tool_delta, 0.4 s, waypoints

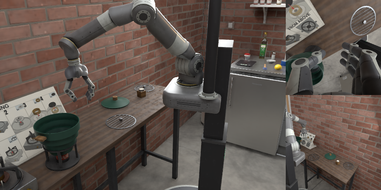R -333 500 1241, 8 100 3, 93 -9 36, 48, tips 0 -37 176, 30 34 178, 0 35 178, -30 34 178. Camera 762, -1 37 93, 100 2 0

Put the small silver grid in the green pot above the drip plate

R609602540500502484499t500500500i500500500m500500500r500500500
